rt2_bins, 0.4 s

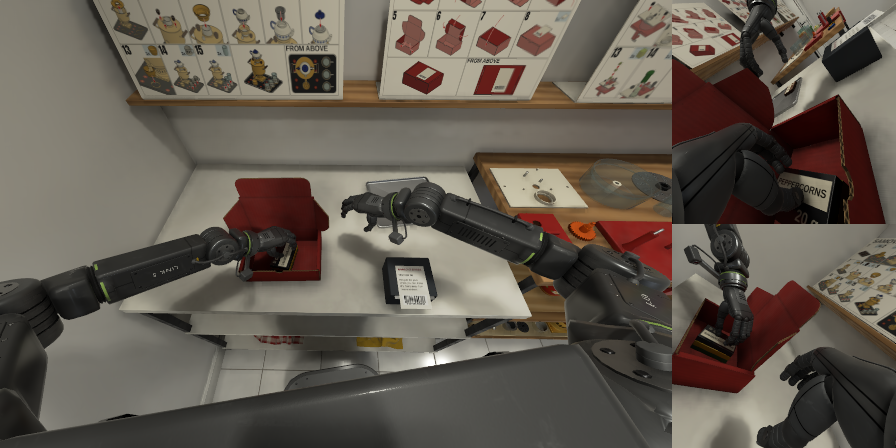R 489 -116 936, 17 21 -96, 62 73 27, 58, tips 12 5 104, 18 74 105, 3 78 105, -11 78 102, -23 79 90. L 480 84 842, 11 -21 -97, -45 86 -24, 26, tips 13 -21 105, 18 -58 105, 4 -59 105, -10 -60 102, -23 -61 92. Base. Head -8 54. Camera 124 -11 1443, 58 -8 -81, -14 -99 0

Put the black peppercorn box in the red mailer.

0 126 167 188 178 133 81 158 128 132 128 128 121 128 128 116 128 128 116 128 128 117 128 128 128 128 128 128 128 147 128 128 128 128 128 128 128 128 128 128 128 128 128 128 128 128 128 128 128 128
